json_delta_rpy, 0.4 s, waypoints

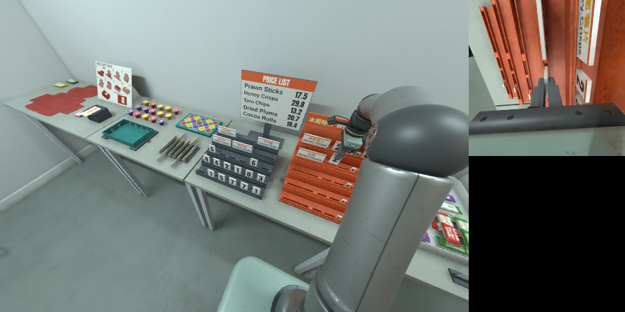R 588 -23 210, 0 0 -100, 100 0 0, 5. Base. Camera 5 183 684, 62 29 -73, 42 -91 0

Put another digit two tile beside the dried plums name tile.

{"arm": {"position": {"x": 0.2, "y": 0.4, "z": -18.2}, "rotation": {"roll": 0.1, "pitch": 0.0, "yaw": 0.0}, "grip": 0.00}, "base": {"forward": 0.0, "left": -0.1, "turn_left": 0.0}}
